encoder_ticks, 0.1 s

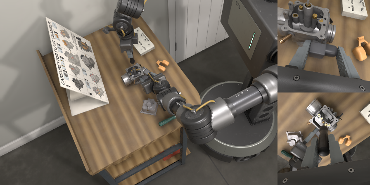R joints 119 11 -117 84 -71 30 0, 574 -126 1004, 0 0 -100, -32 -95 0, 19. L joints 88 15 -124 98 0 -7 -92, 525 -86 834, 17 -80 -57, -98 -21 0, 50. Torso joints 673. Base. Camera 623 654 1989, -3 -50 -86, -96 26 -12
3400,2168,711,3006,1236,2392,2052,19,3053,2217,633,3165,2046,1969,996,50,673,0,0,2048

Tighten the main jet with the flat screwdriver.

3395,2169,719,3003,1227,2388,2361,0,3054,2216,633,3164,2044,1968,997,40,672,0,0,2048
